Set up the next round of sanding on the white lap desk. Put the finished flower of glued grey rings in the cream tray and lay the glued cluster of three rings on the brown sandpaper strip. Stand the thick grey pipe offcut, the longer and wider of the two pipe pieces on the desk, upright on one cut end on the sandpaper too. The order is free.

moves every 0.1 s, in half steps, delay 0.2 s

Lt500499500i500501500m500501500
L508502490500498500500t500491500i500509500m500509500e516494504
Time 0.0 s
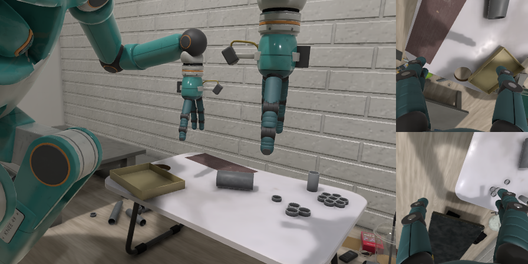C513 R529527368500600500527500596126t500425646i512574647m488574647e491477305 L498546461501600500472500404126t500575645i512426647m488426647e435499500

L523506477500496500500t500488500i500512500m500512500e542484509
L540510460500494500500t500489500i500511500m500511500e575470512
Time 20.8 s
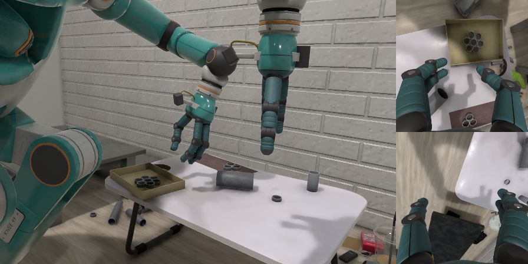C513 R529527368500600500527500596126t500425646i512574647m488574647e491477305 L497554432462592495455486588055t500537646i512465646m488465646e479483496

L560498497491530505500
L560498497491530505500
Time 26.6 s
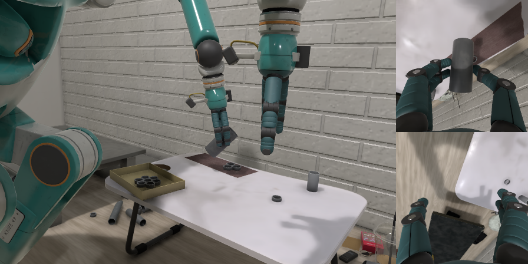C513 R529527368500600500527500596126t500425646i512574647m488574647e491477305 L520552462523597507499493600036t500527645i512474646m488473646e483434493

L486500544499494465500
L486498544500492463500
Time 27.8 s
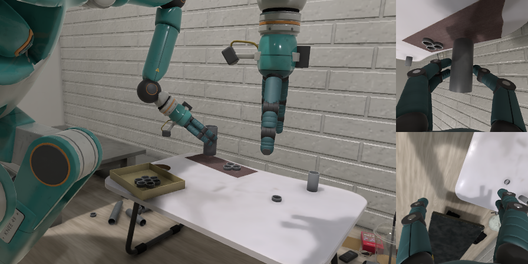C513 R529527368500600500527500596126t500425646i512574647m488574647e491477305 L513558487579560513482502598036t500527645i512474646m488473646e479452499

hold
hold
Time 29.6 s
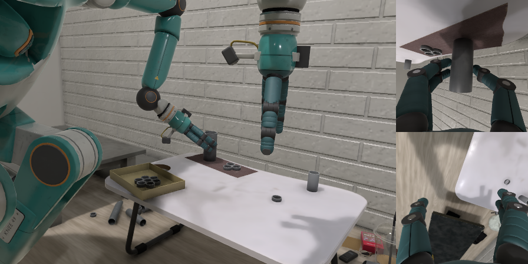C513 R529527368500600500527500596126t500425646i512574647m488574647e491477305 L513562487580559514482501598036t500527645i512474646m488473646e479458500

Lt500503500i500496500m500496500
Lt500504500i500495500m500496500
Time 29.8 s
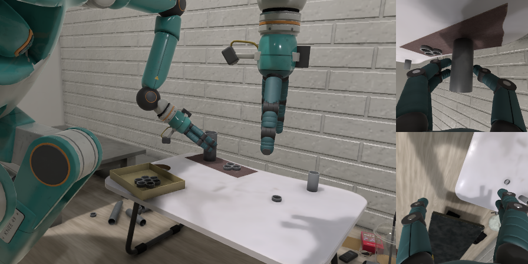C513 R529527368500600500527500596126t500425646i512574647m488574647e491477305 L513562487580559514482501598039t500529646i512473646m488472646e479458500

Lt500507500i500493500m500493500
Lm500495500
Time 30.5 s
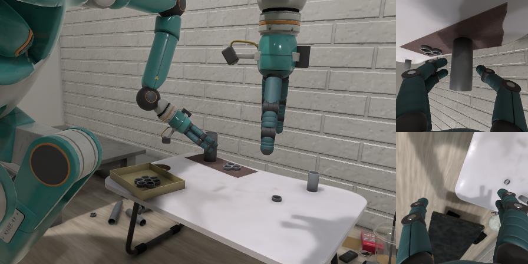C513 R529527368500600500527500596126t500425646i512574647m488574647e491477305 L513562487580559514482501598054t500536646i512465646m488465646e479458500

L469470496
L461458495t500505500
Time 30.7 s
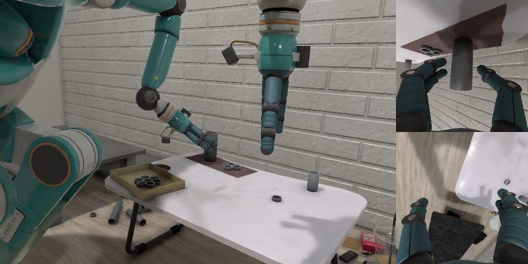C513 R529527368500600500527500596126t500425646i512574647m488574647e491477305 L512562487580559514482501598061t500540646i512462646m488462646e479457500

L452444491i500498500
L449432492
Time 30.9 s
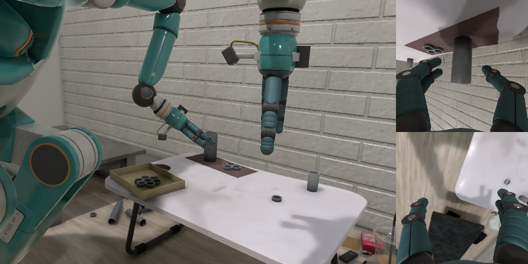C513 R529527368500600500527500596126t500425646i512574647m488574647e491477305 L509559486580559514482501598079t500549646i512453646m488453647e478455500

L456432492
L466440494
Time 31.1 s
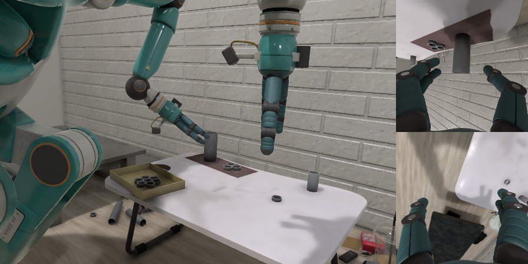C513 R529527368500600500527500596126t500425646i512574647m488574647e491477305 L502551485580559514482501598082t500550646i512451646m488451646e478448499

L478454495
L486466496
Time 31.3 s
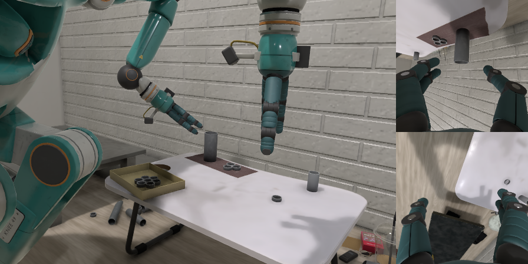C513 R529527368500600500527500596126t500425646i512574647m488574647e491477305 L497544484580559514482501598082t500550646i512451646m488451646e478442498

L492482499
hold
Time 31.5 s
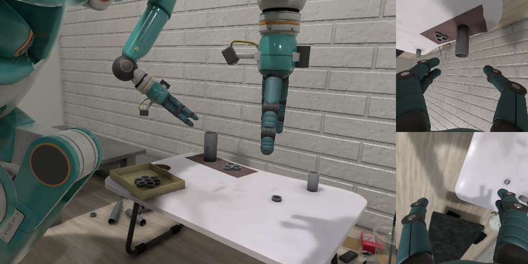C513 R529527368500600500527500596126t500425646i512574647m488574647e491477305 L495539484580559514482501598082t500550646i512451646m488451646e479439497

hold
hold
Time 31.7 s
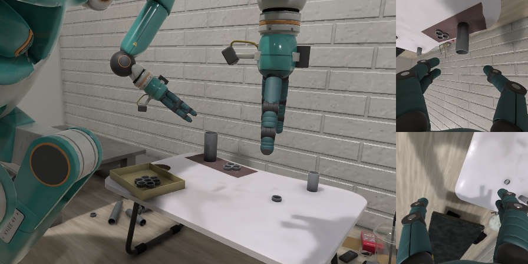C513 R529527368500600500527500596126t500425646i512574647m488574647e491477305 L495538484580559514482501598082t500550646i512451646m488451646e479439497

hold
hold
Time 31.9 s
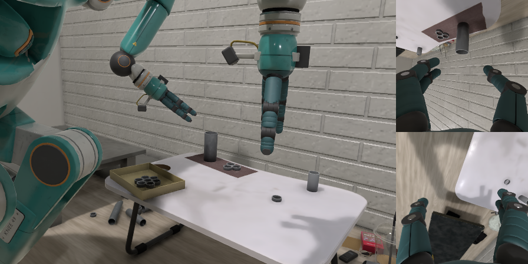C513 R529527368500600500527500596126t500425646i512574647m488574647e491477305 L495538484580559514482501598082t500550646i512451646m488451646e479439497

hold
hold
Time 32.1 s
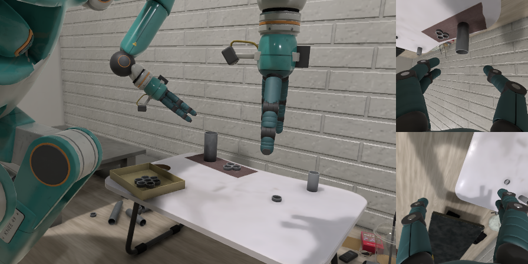C513 R529527368500600500527500596126t500425646i512574647m488574647e491477305 L495538484580559514482501598082t500550646i512451646m488451646e479439497

hold
hold
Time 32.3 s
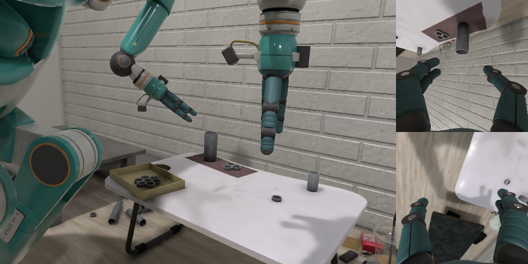C513 R529527368500600500527500596126t500425646i512574647m488574647e491477305 L495538484580559514482501598082t500550646i512451646m488451646e479439497

hold
hold
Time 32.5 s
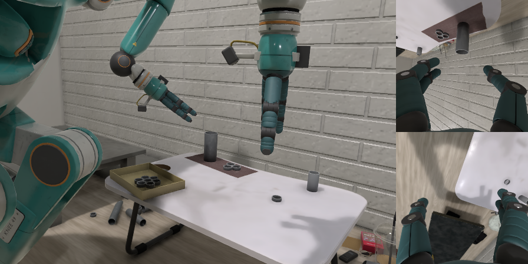C513 R529527368500600500527500596126t500425646i512574647m488574647e491477305 L495538484580559514482501598082t500550646i512451646m488451646e479439497

done
